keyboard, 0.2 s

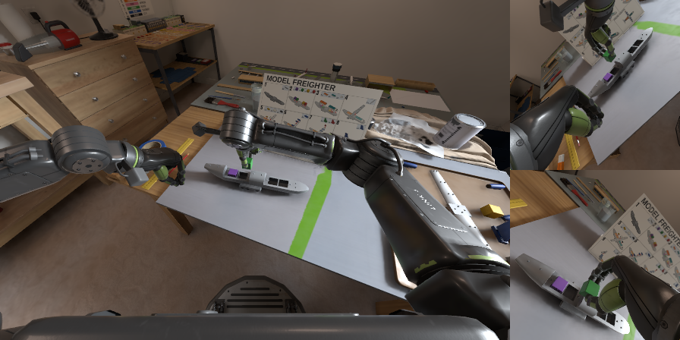R -25 406 393, 1 100 -1, 21 1 98, 23, tips 15 27 124, 24 65 125, 7 65 125, -10 42 56, -22 42 51. L -221 393 296, 1 100 0, -54 1 -84, 0, tips 15 -41 124, 24 -49 125, 6 -50 125, -10 -41 61, -21 -40 55. Base. Head 0 49. Camera 535, 0 76 65, 100 0 0

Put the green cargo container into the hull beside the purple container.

R> a17 f19 e1 x15
